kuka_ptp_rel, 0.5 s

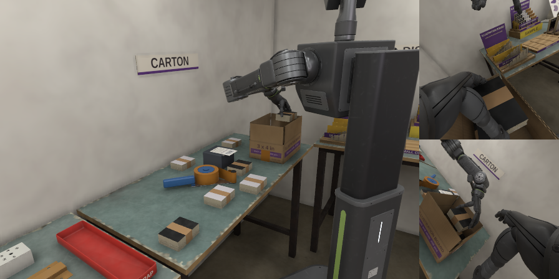R joints 102 95 -104 119 121 -41 -42, 440 -305 327, 20 24 -95, 61 73 31, 81, tips 13 -31 89, 18 110 90, 3 111 91, -10 111 88, -26 105 69. L joints 72 11 -83 79 88 -53 8, 486 -133 213, -33 -15 -93, -49 87 3, 81, tips 12 17 100, 18 -93 102, 4 -92 104, -11 -96 99, -23 -87 86. Torso joints 819. Base. Camera -635 798 531, 88 -38 -30, -41 -91 -4

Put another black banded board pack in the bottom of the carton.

R: PTP_REL {A1 0.01, A2 -0.02, A3 0.02, A4 0.03, A5 -0.06, A6 -0.01, A7 0.10}
L: PTP_REL {A1 -9.18, A2 -5.77, A3 -2.67, A4 -13.40, A5 -0.33, A6 7.31, A7 -10.96}
L: SET_thumb({thumb_x 0.9, thumb_y 1.1, thumb_z -0.2})
L: SET_ring({ring_x -0.9, ring_y -0.9, ring_z -1.4})
